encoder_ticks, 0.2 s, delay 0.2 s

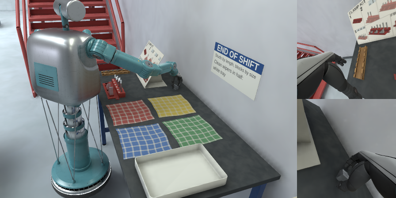R joints 50 50 -39 51 53 -45 13, 587 -545 28, 0 0 -100, 95 -31 0, 48, tips 15 15 124, 21 78 125, 4 78 125. L joints 53 22 -49 121 24 -109 57, 473 98 189, 0 0 -100, -100 0 0, 96, tips 15 12 123, 21 -106 124, 4 -106 125. Torso joints 337. Base. Camera -1008 -1070 834, 79 38 -49, 44 -90 2
2612,2613,1599,2631,2654,1536,2196,48,15,15,124,21,78,125,4,78,125,2656,2300,1495,3419,2319,806,2693,96,15,12,123,21,-106,124,4,-106,125,337,0,0,2048

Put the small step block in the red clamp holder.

2611,2604,1599,2615,2655,1548,2187,48,15,17,124,21,77,125,4,77,125,2656,2300,1495,3419,2319,806,2694,96,15,12,123,21,-106,124,4,-106,125,337,0,0,2048
